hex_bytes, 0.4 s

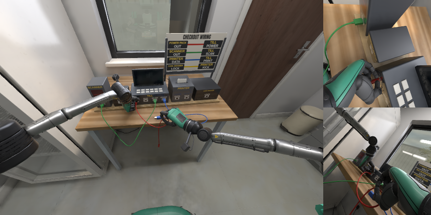R 11 431 378, -56 67 48, -51 -74 43, 0, tips 17 38 107, 19 51 109, 7 45 64, -10 43 56, -22 42 51. L -149 438 521, 54 55 64, 71 -70 1, 0, tips 16 -35 107, 19 -56 109, 7 -45 63, -10 -43 56, -22 -42 51. Base. Head -6 34. Camera 1283, 1 68 73, 100 -1 0

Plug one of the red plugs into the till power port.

800800800800800800FFF8008008008008008008008008008008008008008008007E07E97F8800800800FEB7D690789B7C87098C5800800800800800800800800800800800800800800
